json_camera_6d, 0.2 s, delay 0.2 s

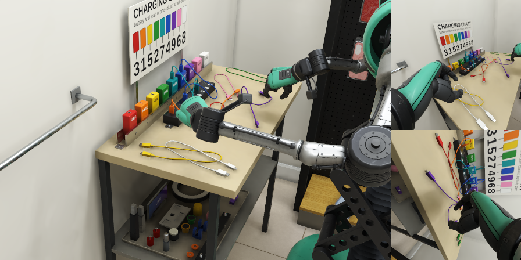R 272 -117 1583, 1 43 90, -100 -7 5, 19, tips 15 23 125, 15 71 126, 6 43 74, -10 41 65, -22 39 60. L 21 -23 1213, 16 38 91, 52 75 -41, 14, tips 15 -26 125, 15 -68 125, 6 -44 74, -10 -40 66, -22 -39 60. Base. Camera 744, 4 -87 -50
{"right": {"position": [0.272, -0.117, 1.583], "rotation": [-0.084, 0.901, -0.426, -0.996, -0.071, 0.046], "gripper": 0.019, "thumb": [0.015, 0.023, 0.125], "index": [0.015, 0.071, 0.126], "middle": [0.006, 0.043, 0.074], "ring": [-0.010, 0.041, 0.065], "little": [-0.022, 0.039, 0.060]}, "left": {"position": [0.021, -0.023, 1.213], "rotation": [0.838, -0.539, 0.082, 0.521, 0.749, -0.408], "gripper": 0.014, "thumb": [0.015, -0.026, 0.125], "index": [0.015, -0.068, 0.125], "middle": [0.006, -0.044, 0.074], "ring": [-0.010, -0.040, 0.066], "little": [-0.022, -0.039, 0.060]}, "base": [0.000, 0.000, 0.000]}

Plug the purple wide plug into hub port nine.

{"right": {"position": [0.272, -0.117, 1.586], "rotation": [-0.084, 0.899, -0.430, -0.996, -0.071, 0.046], "gripper": 0.019, "thumb": [0.015, 0.023, 0.125], "index": [0.015, 0.071, 0.125], "middle": [0.006, 0.044, 0.074], "ring": [-0.010, 0.041, 0.066], "little": [-0.021, 0.040, 0.059]}, "left": {"position": [0.021, -0.025, 1.215], "rotation": [0.838, -0.538, 0.084, 0.521, 0.747, -0.412], "gripper": 0.014, "thumb": [0.015, -0.026, 0.124], "index": [0.015, -0.067, 0.125], "middle": [0.007, -0.044, 0.074], "ring": [-0.010, -0.040, 0.065], "little": [-0.022, -0.039, 0.060]}, "base": [0.001, -0.002, 0.000]}
